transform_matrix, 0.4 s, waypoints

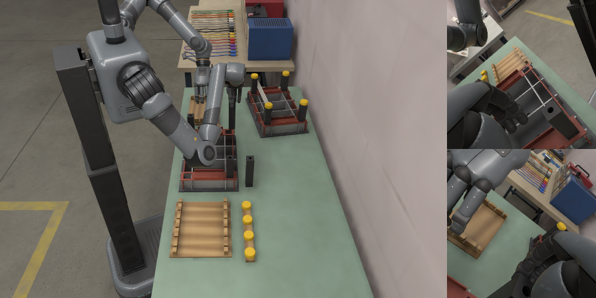R 481 -11 239, 0 -1 -100, 45 89 -1, 24, tips 18 25 123, 25 65 125, 6 65 125, -13 57 121. L 382 119 219, 0 0 -100, 42 91 0, 54, tips 17 -11 124, 27 -82 125, 6 -82 125, -16 -82 121. Base. Camera -80 -1159 1044, 31 70 -64, 91 -42 -1
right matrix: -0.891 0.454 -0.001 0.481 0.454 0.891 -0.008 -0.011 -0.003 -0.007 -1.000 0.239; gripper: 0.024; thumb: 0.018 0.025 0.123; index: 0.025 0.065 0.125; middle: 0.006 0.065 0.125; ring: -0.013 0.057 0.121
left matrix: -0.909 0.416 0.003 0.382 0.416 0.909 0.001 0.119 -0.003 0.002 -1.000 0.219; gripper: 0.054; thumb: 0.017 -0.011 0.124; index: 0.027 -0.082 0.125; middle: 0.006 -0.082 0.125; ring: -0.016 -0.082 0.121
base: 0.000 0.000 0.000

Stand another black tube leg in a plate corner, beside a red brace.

right matrix: -0.910 0.415 0.003 0.476 0.415 0.910 0.000 0.012 -0.002 0.001 -1.000 0.219; gripper: 0.009; thumb: 0.024 0.064 0.107; index: 0.023 0.039 0.115; middle: 0.006 0.052 0.120; ring: -0.014 0.057 0.121
left matrix: -0.913 0.408 0.008 0.381 0.408 0.913 0.003 0.119 -0.006 0.006 -1.000 0.219; thumb: 0.017 -0.011 0.123; middle: 0.006 -0.083 0.125
